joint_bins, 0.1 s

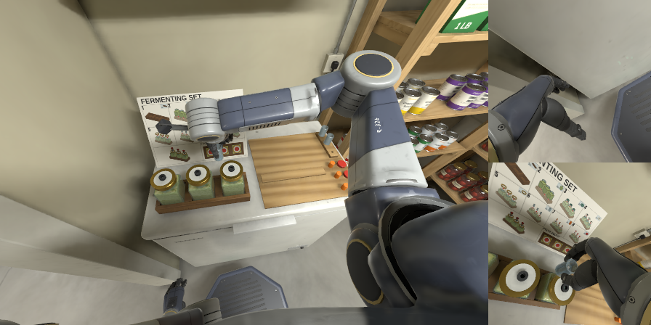R joints 16 103 -95 100 66 -89 100, 491 -28 1071, 0 0 -100, 97 -26 0, 24, tips 15 28 124, 24 67 125, 6 67 125, -10 43 56, -22 42 51. L joints 87 -21 7 52 57 -50 -139, 171 236 521, 0 0 -100, -100 1 0, 96, tips 15 12 123, 21 -106 124, 4 -106 125, -13 -107 122, -28 -104 102. Torso joints 628. Base. Head -14 52. Camera 106 -19 1483, 60 -15 -79, -25 -97 0

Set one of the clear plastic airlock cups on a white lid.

112 128 127 116 130 126 125 24 128 126 128 128 128 128 128 129 128 128 128 128 128 128 128 128 127 128 130 127 127 129 255 128 128 128 128 128 128 128 128 128 128 128 128 128 128 128 127 128 128 128 128 128
